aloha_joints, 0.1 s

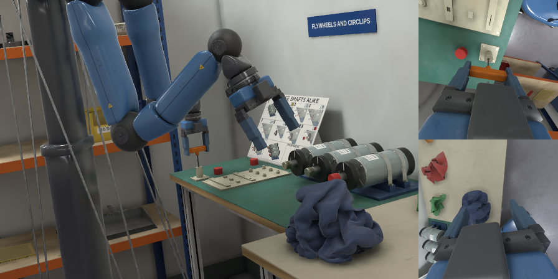R joints 12 6 125 0 -105 33, 506 -306 330, 43 -9 -90, -65 -72 -24, 94. L joints 84 9 85 0 -94 -137, 123 625 116, 0 0 -100, -80 -60 0, 75. Torso joints 823. Camera 595 -1547 562, -19 97 -18, 98 17 -11
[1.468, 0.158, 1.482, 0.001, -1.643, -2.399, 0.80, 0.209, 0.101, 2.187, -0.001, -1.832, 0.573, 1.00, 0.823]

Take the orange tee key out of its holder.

[1.471, 0.156, 1.548, 0.002, -1.709, -2.402, 0.69, 0.210, 0.101, 2.187, 0.000, -1.832, 0.572, 1.00, 0.823]
